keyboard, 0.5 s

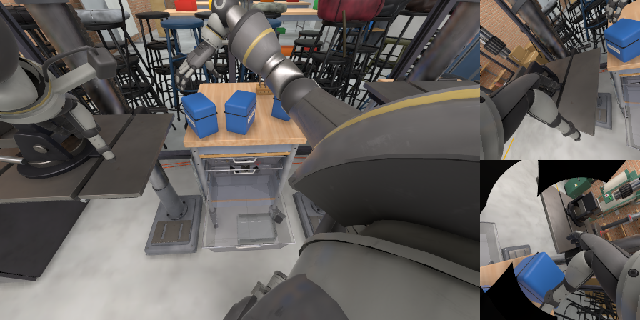R -123 218 535, -10 98 18, -79 4 -61, 81, tips 13 -31 89, 18 110 90, 3 111 91, -11 111 87, -25 104 72. L -246 185 216, 3 100 8, 70 4 -72, 81, tips 13 10 103, 18 -89 104, 3 -90 105, -11 -90 102, -24 -88 86. Head -48 47. Camera 1259, 0 73 68, 100 0 0

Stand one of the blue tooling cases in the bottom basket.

R> a15 f39 w26 q5 L> a1 s3
